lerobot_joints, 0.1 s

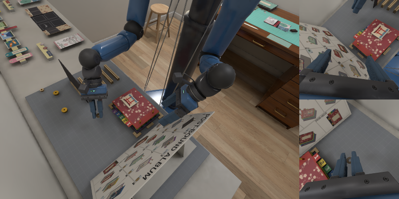R joints -21 16 89 22 -74 144, 577 56 111, 34 51 -79, 83 -55 1, 16. L joints 29 -16 140 34 -99 104, 399 253 197, 56 -32 -76, -76 -56 -32, 94. Torso joints 717. Base. Camera 651 390 670, -43 -37 -82, -74 67 8
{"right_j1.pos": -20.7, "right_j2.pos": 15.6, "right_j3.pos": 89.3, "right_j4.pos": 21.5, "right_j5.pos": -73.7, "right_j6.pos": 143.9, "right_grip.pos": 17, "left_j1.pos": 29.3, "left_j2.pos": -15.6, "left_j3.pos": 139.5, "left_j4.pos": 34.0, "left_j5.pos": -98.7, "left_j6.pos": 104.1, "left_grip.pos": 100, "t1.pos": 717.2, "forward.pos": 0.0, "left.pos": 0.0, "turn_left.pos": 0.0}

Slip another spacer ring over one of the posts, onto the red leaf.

{"right_j1.pos": -25.0, "right_j2.pos": 13.0, "right_j3.pos": 92.2, "right_j4.pos": 22.8, "right_j5.pos": -74.7, "right_j6.pos": 142.6, "right_grip.pos": 9, "left_j1.pos": 29.2, "left_j2.pos": -15.6, "left_j3.pos": 139.5, "left_j4.pos": 33.9, "left_j5.pos": -98.7, "left_j6.pos": 104.2, "left_grip.pos": 100, "t1.pos": 717.2, "forward.pos": -0.1, "left.pos": -0.1, "turn_left.pos": 0.0}
